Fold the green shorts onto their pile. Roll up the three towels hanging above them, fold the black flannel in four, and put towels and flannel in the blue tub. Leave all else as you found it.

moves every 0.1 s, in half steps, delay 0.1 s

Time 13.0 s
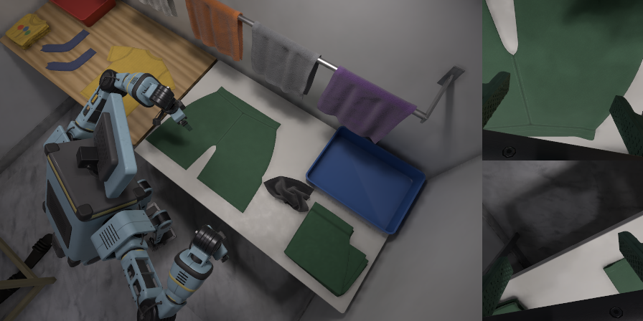C570 R464773256500600500440501580110e421751202 L423772393514598511440500580104e351745421

L522512580507498492496
L520512580507500492500
L523514578505500491494
L529526574508502490500
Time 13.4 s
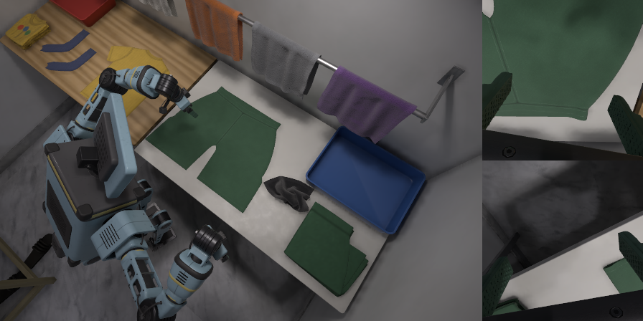C570 R464773256500600500440501580110e421751202 L428774408519597515440500580095e349747424

L534542565509502488494e489520517
L537550562511502487500
L539548563512502485494
L539550563510504484500
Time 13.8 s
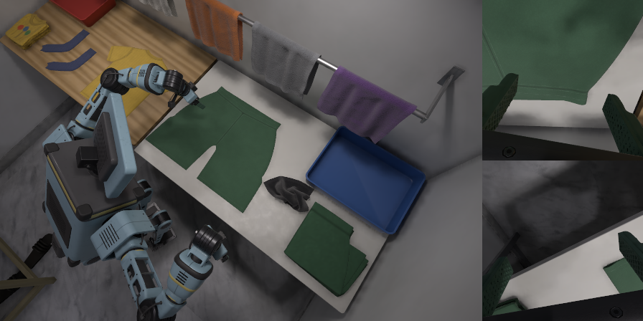C570 R464773256500600500440501580110e421751202 L437785424529593522441500581082e348754429

L537550562509504486494
L537550562511502487500
L537548562512502485494
L537548562510502484500
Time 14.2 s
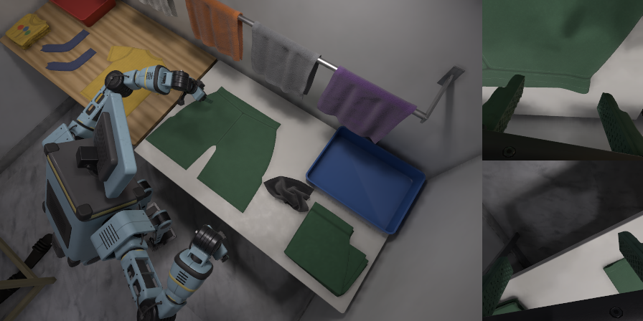C570 R464773256500600500440501580110e421751202 L445795438539588527443500582070e348762431

L534544559509502486500e505528504
L521528535e502516501
L507508511e500504500
hold
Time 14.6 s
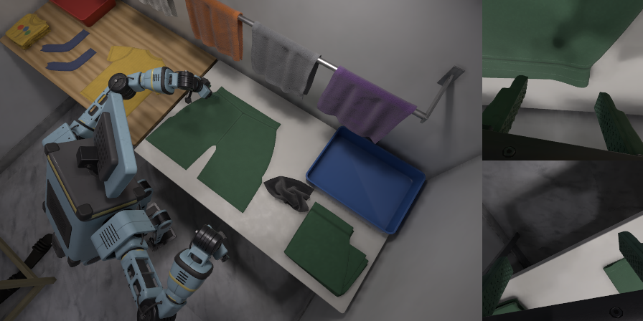C570 R465773256500600499440501580110e421751202 L450802446545584530444500583070e349766431

hold
E502501
E518513
E543533
